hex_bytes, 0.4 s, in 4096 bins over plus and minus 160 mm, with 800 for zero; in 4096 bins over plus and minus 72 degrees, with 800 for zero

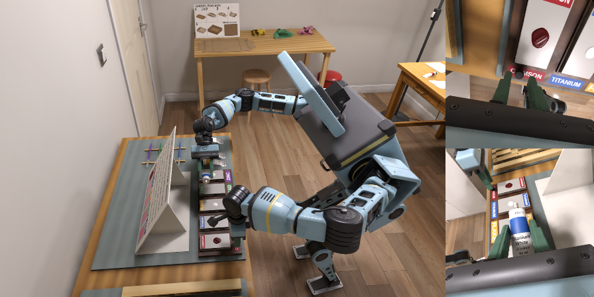R -76 830 860, 5 62 -78, -100 0 -7, 33. L 38 912 620, 1 100 0, -7 0 100, 29. Base. Camera 972, -1 63 78, 100 1 0

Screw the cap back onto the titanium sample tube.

800800800802801805B708038028D5800800800BD0800800800
